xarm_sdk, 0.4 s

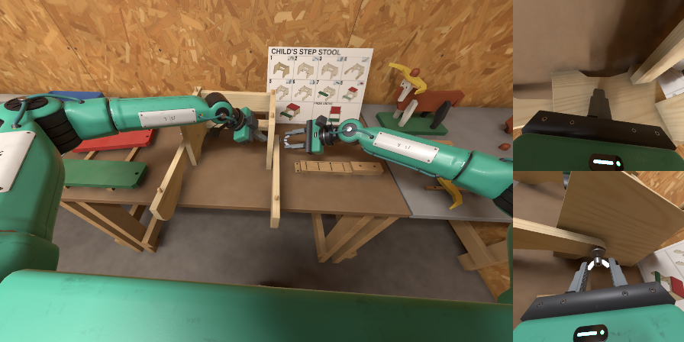R 661 -81 74, 30 84 -46, 85 -1 53, 39. L 662 16 79, 27 -62 -74, 94 0 34, 0. Base. Camera 132 4 537, 63 4 -77, 6 -100 0
right.set_servo_cartesian([660.8, -80.9, 74.4, 130.6, -45.5, 128.9])
right.set_gripper_position(301)
left.set_servo_cartesian([661.9, 16.1, 78.9, 155.2, 35.6, 74.9])
left.set_gripper_position(0)
base.move(0.0, 0.0, 0.0)

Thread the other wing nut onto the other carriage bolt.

right.set_servo_cartesian([661.4, -71.8, 74.8, 130.6, -45.5, 128.8])
right.set_gripper_position(227)
left.set_servo_cartesian([661.9, 15.7, 78.8, 155.2, 35.7, 74.8])
base.move(-0.1, -0.1, 0.0)
